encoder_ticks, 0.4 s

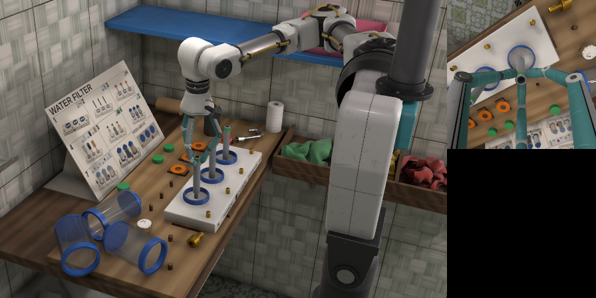R joints 80 69 -91 128 81 -85 30, 452 -299 953, -1 0 -100, 87 50 -1, 13, tips 0 -14 198, 11 7 199, -10 6 199. Torso joints 429. Base. Camera -25 849 1702, 29 -82 -50, -93 -36 5
2963,2829,1014,3504,2968,1084,2388,13,0,-14,198,11,7,199,-10,6,199,429,0,0,2048

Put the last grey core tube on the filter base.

2949,2833,1008,3504,2950,1102,2387,0,0,-2,194,-3,-5,192,3,-3,193,429,0,0,2048
